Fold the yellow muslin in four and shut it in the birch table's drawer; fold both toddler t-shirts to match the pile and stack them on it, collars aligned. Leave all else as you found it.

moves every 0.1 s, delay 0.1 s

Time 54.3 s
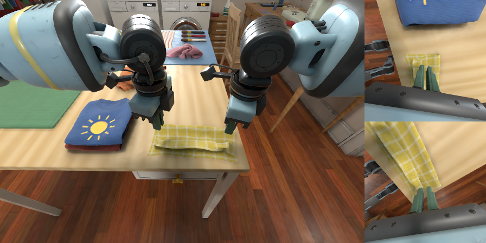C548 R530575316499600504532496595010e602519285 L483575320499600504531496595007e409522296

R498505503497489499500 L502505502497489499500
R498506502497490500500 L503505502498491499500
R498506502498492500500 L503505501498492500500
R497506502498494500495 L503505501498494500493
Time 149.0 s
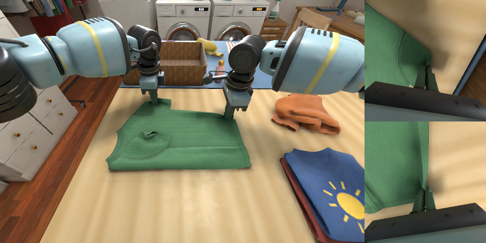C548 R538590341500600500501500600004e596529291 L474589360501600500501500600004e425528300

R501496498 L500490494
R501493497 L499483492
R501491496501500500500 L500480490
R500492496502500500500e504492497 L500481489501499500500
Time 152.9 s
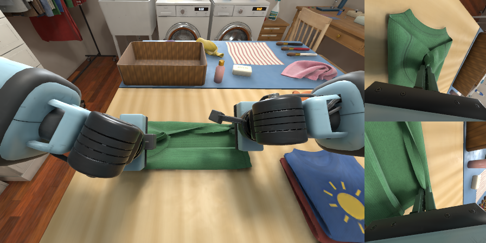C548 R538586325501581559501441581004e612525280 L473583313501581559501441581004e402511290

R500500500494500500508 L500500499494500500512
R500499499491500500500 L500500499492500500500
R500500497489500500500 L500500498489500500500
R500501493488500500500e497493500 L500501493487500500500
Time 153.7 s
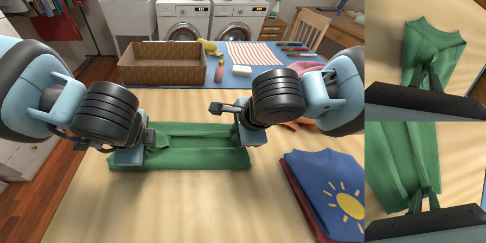C548 R538587318500596528501472596020e611523281 L473584305500596529501471596019e399511289

R500500486488500500505 L500500486487500500506e499500499
R500496492489500500500 L500496491490500500500
R501489497491500500505 L500490496492500500505
R500480498492500500500 L500482498492500500500
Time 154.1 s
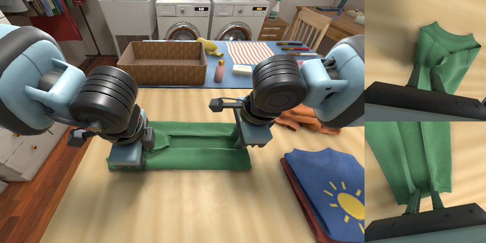C548 R538584313500599513501487599030e610522281 L473582301500599513501487599030e398511288

R500474499493500500505e496485499 L500476499492500500505
R500471500494500500500 L500473499494500500500
R500471500495500499505 L500472499495500500505
R500475500495500499500 L500476499496500500500
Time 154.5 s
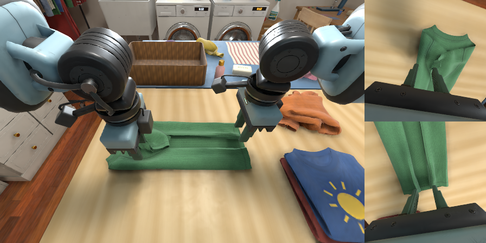C548 R538572313500600503501497600040e609517281 L473571300500600503501497600040e397507286

R500480500496500500500 L500482500497500500500
R500489500 L500490500498500500500
hold
hold
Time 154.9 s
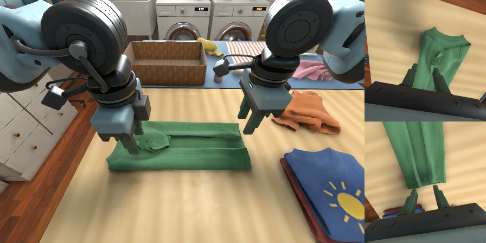C548 R538567313500600500501500600040e608515281 L473566300500600500501500600040e397506285

hold
B500502500
B503509500
B506517500
L498501501 B507522500
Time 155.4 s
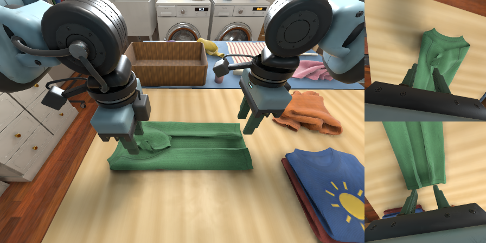C548 R538567313500600500500500600040e607515281 L473566300500600500501500600040e397506286

B507521500
B505514500
hold
hold
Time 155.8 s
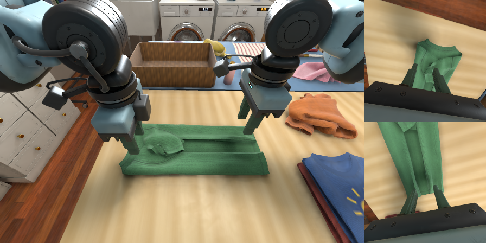C548 R538567313500600500501500600040e608515280 L473566300501600500501500600040e398506285

B499498500
B497493500
B497490500
hold
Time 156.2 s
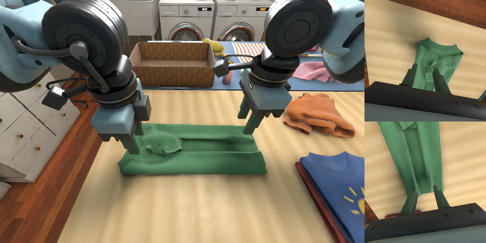C548 R538567313500600500501500600040e608515281 L473566300501600500501500600040e398506286

hold
hold
hold
hold
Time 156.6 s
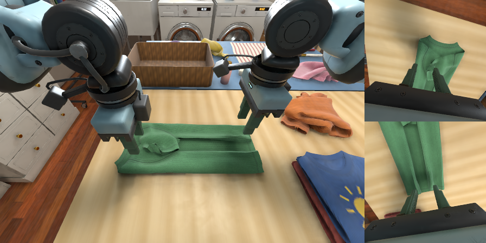C548 R538567313500600500501500600040e608515281 L473566300501600500501500600040e398506285

hold
hold
hold
hold
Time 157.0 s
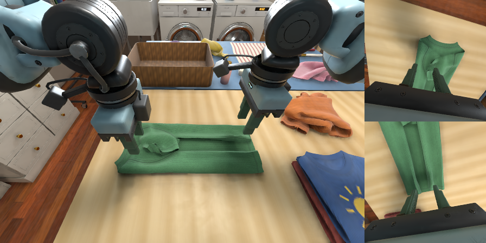C548 R538567313500600500501500600040e608515281 L473566300500600500501500600040e398506286

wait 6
B500499500
B499497500
B498495500
B498495500
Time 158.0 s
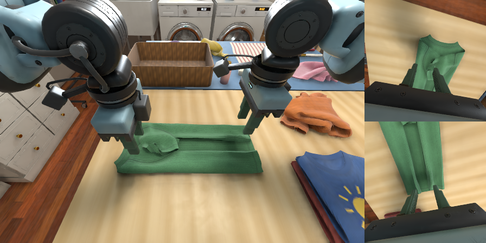C548 R538567313500600500501500600040e608515281 L473566300501600500501500600040e398506285

B500500500
B501499500
B501491500
B500483500
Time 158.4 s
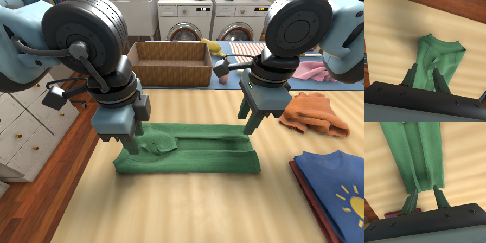C548 R538567313500600500501500600040e609515280 L474566300501600500501500600040e399506285

B500482500
B500489500
hold
hold
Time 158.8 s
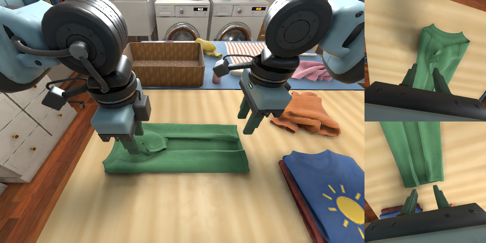C548 R538567313500600500500500600040e607515281 L473566300500600500501500600040e397506285

hold
hold
hold
hold
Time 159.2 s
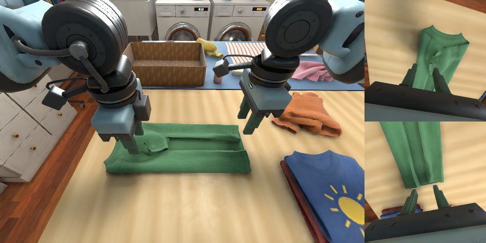C548 R538567313500600500501500600040e608515281 L473566300500600500501500600040e397506286

R500500500500499500500 L501500500
R500501501500496500500 L505500499500504500500
R500503502500493500500 L511500498500507500500
R500503503499490501500 L514501498500510500500
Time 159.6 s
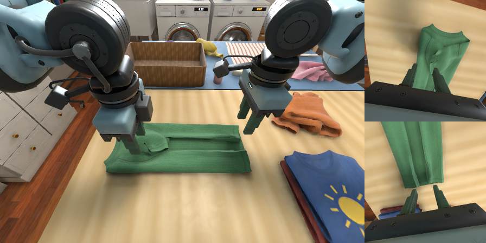C548 R538567313500600500497500600040e608515281 L475566299500600500505500600040e398506286

R500504504499488501500 L516501497500511500503
R500504504499487501500 L518501497500512500500
R500504504499486500500 L520500497500513500500
R500504504499485500500 L521500496500515500500
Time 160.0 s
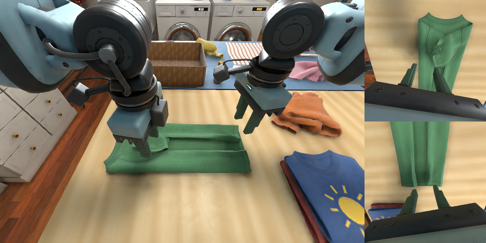C548 R538569315499600498476502597040e607518282 L483566298500600500524500597043e407507290

R500505505499484501500 L522501496500515499500
R500505505499483501500e500503501 L523501496500515499500e522498506
R500506505499482501503e500503501 L524501496500516500500
R500505505499482501500e499505502 L524501496500517500500
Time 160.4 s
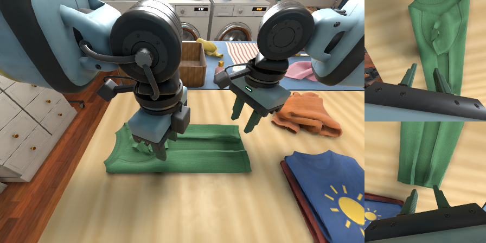C548 R538571317498600497455502589040e607519283 L492566296500600500543500590043e413507292

R501506505499481501500e499505502 L524501496500517500500
R500506505499481501500 L524501496500516500500
R500506505499481501500 L524501496500516499500
R500506505499481501500 L524501496500516499500
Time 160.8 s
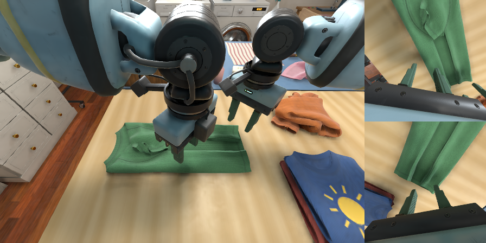C548 R538574320498600494429503570043e606523284 L504567294500600499567500574043e426508296

R500505506499481501500 L523501496501516500503
R500506506499481501500 L522502496501515500500
R500506506499482501500 L521502497500515500500
R500505505499483501500 L519501498500514500500
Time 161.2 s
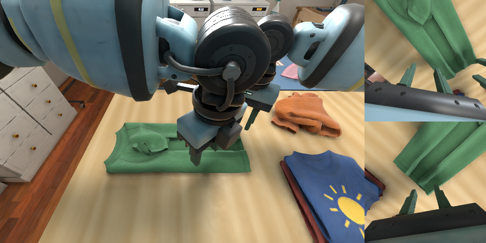C548 R538576322498600492414502551043e605525285 L512568293500600500580500559046e434509297

R501505504499483501500 L518501498500513500500
R501505504500484501500e499502501 L517503498500512500500
R500505504500485501503e497501502 L517504499501511500500
R500504504499486501500e497502502 L516506501501511500500
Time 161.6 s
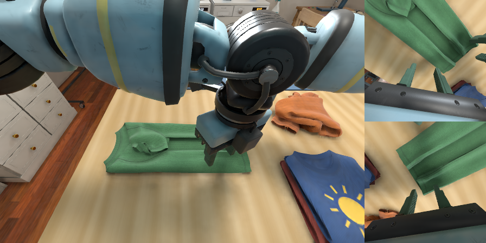C548 R538578324499600491404501528044e604526286 L520568292500600500590501543046e442511297

R500503504499487501500e497502502 L516507503502512500500
R500503504499488501500 L516509503502512500500
R500503503500490500500 L515510503502511500500
R500502502500494500500 L510507502502507500500e509513502
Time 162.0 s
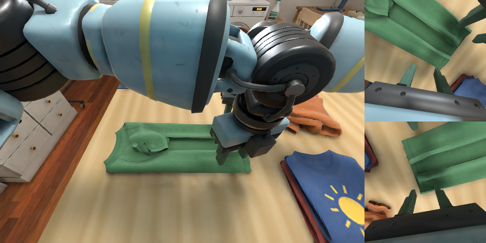C548 R538580325500599490400500507046e602528287 L528572293499600503597500524046e451514297

Le505519504
R500500500 Le500524506
Le502527505
L502501501500501500500e503522503
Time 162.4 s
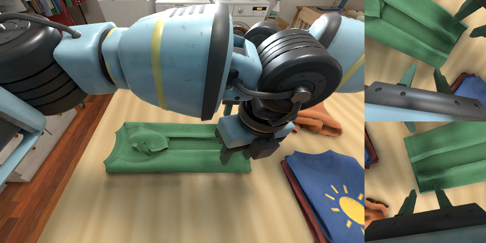C548 R538580325500599490400500505046e602528288 L528573293500600504597499522046e452521298

R501502501500497500500 L508507502501505501500e507511500
R501501502500495500500 L513509504503509501500e513500497
L514510505503510500500
L513510505503509500500
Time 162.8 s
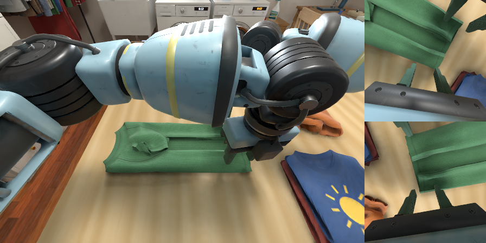C548 R539580326500599490400500501046e602528288 L533576295500600507599500512046e457527298

L511510505502508500500
L510508504502507500500
L508507503502506500500
L507505502502504500500
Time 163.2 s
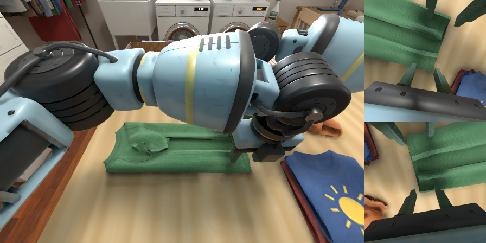C548 R539580326500599490400500501046e602528288 L537579296500600509600500502046e460528297

L503502501501502500500
hold
L500500500
hold
R500501500 L500501500
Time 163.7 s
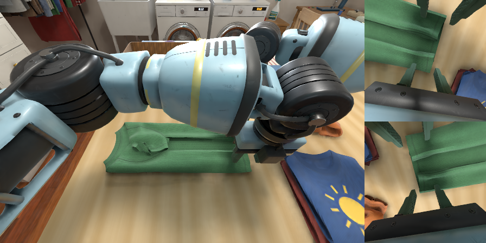C548 R539580326500599490400500501046e602528288 L538580297500599510600500499046e461528297

R500504499 L500503500
R499507499 L500506500
R500509499 L500508500
R500510499 L500509500
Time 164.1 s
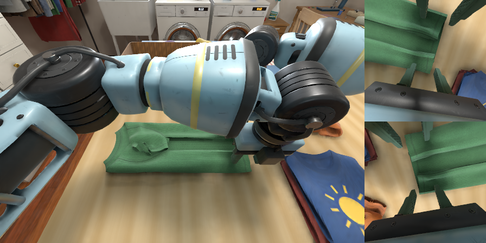C548 R538582326500599490400500501046e602529288 L538582297500599510600500499046e461529297

R500511499 L500510500
R500512499 L500510500
R500511499 L500510500
R500510499 L500509500
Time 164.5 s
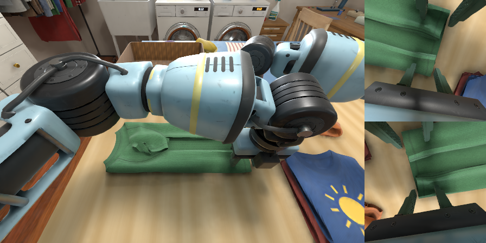C548 R538587325500599490400500501046e602531288 L538586297500599510600500499046e461531297

R499508499 L500507499
R500506499 L500505499
hold
L500503500
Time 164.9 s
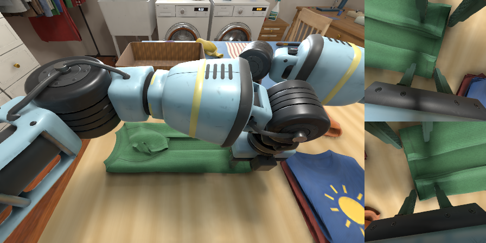C548 R538589325500600490400500501046e602533288 L538588297500599511600500499046e461533297

R500505499
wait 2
R499504499 L499503500
R498504499499500499495 L498503500499500500495
R498504499 L497503500
R498504499499500499496 L498503500499500499496
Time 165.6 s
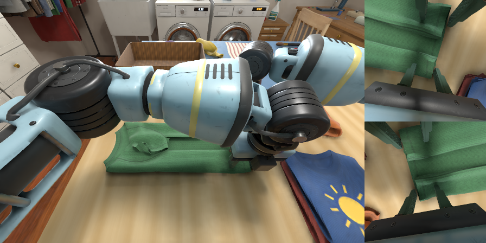C548 R538589325499600490400499502041e602533288 L538588297499599511600501499041e461533297

L498503500
R499504500499499499496 L498503500500500499495
R498504500e496498502 L498503500
R498504500499500499495 L498503500499500500496
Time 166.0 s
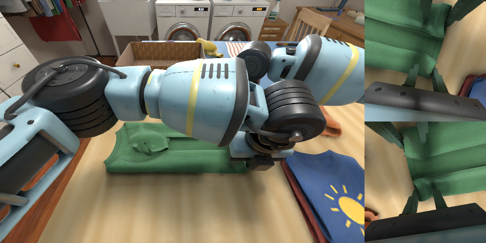C548 R537589325499599490400499501033e601532289 L537588297500599511600500499032e460532298

R498504499 L497503500499500500500
R498504499500500499497 L498503500500500500496
R498504500 L498503501
R498504500499500500495 L498503500499500500496
